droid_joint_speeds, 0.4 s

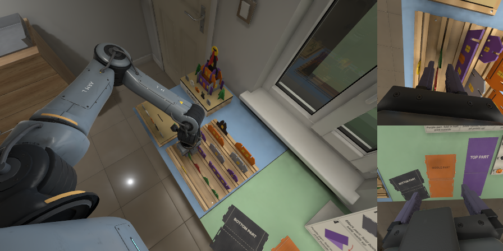R joints -34 129 8 125 -47 9 144, 370 -385 254, 0 0 -100, 0 -100 0, 94. L joints 78 46 -112 113 -65 -20 56, 365 223 92, 0 0 -100, 99 -15 0, 28. Torso joints 548. Base. Head 47 63. Camera 203 46 836, 31 34 -89, 74 -68 0

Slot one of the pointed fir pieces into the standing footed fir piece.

[-0.01, 0.00, 0.00, 0.00, 0.00, 0.00, 0.00, 0.00, -0.05, -0.06, -0.09, -0.10, 0.13, -0.03, -0.06, 1.00, 0.002, 0.000, 0.000, 0.000, 0.00, 0.00]
